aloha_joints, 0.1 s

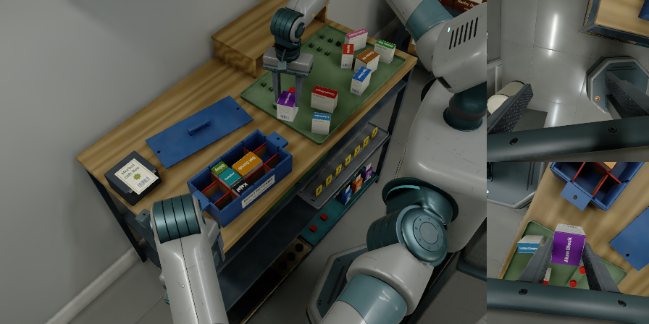R joints 113 41 -108 123 -77 79 -19, 495 -183 171, 0 -1 -100, 99 11 -1, 50. L joints 118 82 -90 126 -70 109 -128, 392 449 271, 0 0 -100, 9 -100 0, 128. Torso joints 651. Base. Camera 116 669 1087, 34 -51 -79, -88 -47 -8
[2.059, 1.426, -1.578, 2.198, -1.225, 1.908, -2.226, 1.00, 1.964, 0.724, -1.880, 2.144, -1.345, 1.386, -0.325, 0.39, 0.651, 0.000, 0.000, 0.000]

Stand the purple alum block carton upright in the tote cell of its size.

[2.058, 1.428, -1.578, 2.198, -1.225, 1.908, -2.227, 1.00, 1.953, 0.560, -1.867, 2.072, -1.324, 1.343, -0.015, 0.37, 0.651, 0.000, 0.000, 0.001]
